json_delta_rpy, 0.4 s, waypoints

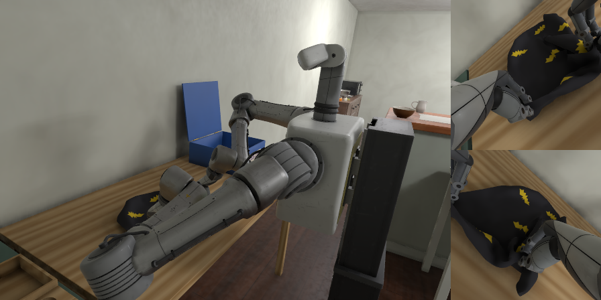R 447 -25 845, -22 0 -98, 97 7 -22, 0, tips 16 38 135, 25 52 135, 8 55 137, -11 51 132. L 448 186 844, -22 0 -98, -96 18 21, 0, tips 17 -39 135, 26 -52 135, 5 -54 137, -11 -51 132. Base. Camera -94 855 1426, 44 -84 -31, -87 -49 7

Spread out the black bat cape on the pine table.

{"right": {"position": {"x": -5.7, "y": 3.3, "z": -5.0}, "thumb": {"thumb_x": 6.9, "thumb_y": 46.5, "thumb_z": -24.9}, "index": {"index_x": -7.7, "index_y": -23.3, "index_z": -12.8}, "middle": {"middle_x": -2.9, "middle_y": -16.8, "middle_z": -9.7}, "ring": {"ring_x": 0.0, "ring_y": -0.1, "ring_z": 0.0}}, "left": {"position": {"x": -6.1, "y": 3.0, "z": -5.0}, "rotation": {"roll": 0.0, "pitch": 0.2, "yaw": 0.0}, "thumb": {"thumb_x": 6.6, "thumb_y": -45.8, "thumb_z": -24.5}, "index": {"index_x": -8.2, "index_y": 23.8, "index_z": -12.9}, "middle": {"middle_x": -0.1, "middle_y": 16.1, "middle_z": -9.1}, "ring": {"ring_x": 0.0, "ring_y": -1.0, "ring_z": -0.7}}, "base": {"forward": 0.0, "left": -0.3, "turn_left": 0.0}}
